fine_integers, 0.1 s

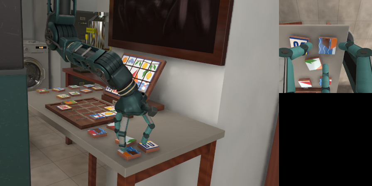R 201 -238 845, 1 1 -100, -94 34 0, 74, tips 0 -45 152, 39 23 153, -39 22 153. Base. Camera -206 -912 1195, 52 82 -24, 85 -52 6
20105,-23813,84506,-17989,25642,17,7367,0,-4518,15232,3923,2265,15262,-3891,2246,15257,0,0,0

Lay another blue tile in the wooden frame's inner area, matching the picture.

19723,-24534,84099,-17488,26078,-46,7377,0,-4507,15235,3983,2227,15266,-3902,2237,15262,-15,0,-1
